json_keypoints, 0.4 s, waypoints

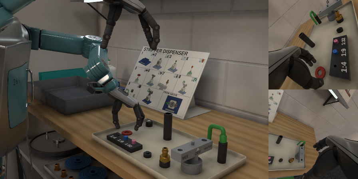R 502 -281 334, 0 0 -100, 100 0 0, 96, tips 15 -12 123, 21 106 124, 4 106 125. L 513 -42 34, 0 0 -100, -98 20 0, 49, tips 15 -16 124, 24 -81 125, 6 -80 126. Base. Camera 452 -943 381, 9 97 -23, 100 -9 1
{"right": {"points": [501.7, -280.6, 453.9, 443.7, -280.6, 334.0, 559.7, -280.6, 333.9], "thumb": [15.0, -11.9, 123.1], "index": [21.2, 105.6, 124.3], "middle": [4.1, 106.2, 125.3]}, "left": {"points": [513.2, -41.3, 154.2, 479.3, -34.8, 34.2, 547.4, -48.4, 34.3], "thumb": [15.0, -15.8, 124.4], "index": [23.8, -80.7, 125.1], "middle": [6.1, -80.0, 125.6]}, "base": [0.0, 0.0, 0.000]}

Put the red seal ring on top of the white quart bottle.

{"right": {"points": [501.0, -280.6, 454.1, 443.0, -280.6, 334.1, 559.0, -280.6, 334.1]}, "left": {"points": [513.9, -41.1, 140.2, 479.0, -35.0, 20.4, 547.7, -48.2, 20.1], "thumb": [15.0, -14.2, 124.4], "index": [23.8, -78.7, 125.6], "middle": [6.1, -79.4, 125.6]}, "base": [0.4, -0.4, 0.000]}
